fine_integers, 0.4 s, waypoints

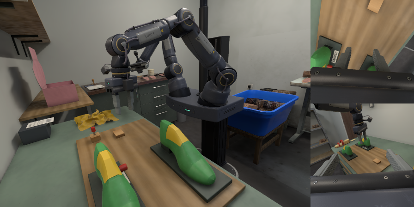R 369 -176 286, 58 81 -7, 81 -58 -10, 110. L 600 160 173, 6 0 -100, -95 -30 -6, 49. Base. Camera 771 671 356, -49 -81 -31, -84 54 -9
36947,-17639,28574,-17307,-7857,-15301,11000,60002,16026,17286,-24965,18375,-743,4941,0,0,0

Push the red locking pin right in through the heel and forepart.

36955,-17657,28563,-17299,-7871,-15306,11000,69290,2964,12825,-29173,14595,-5863,4491,1,-6,-1
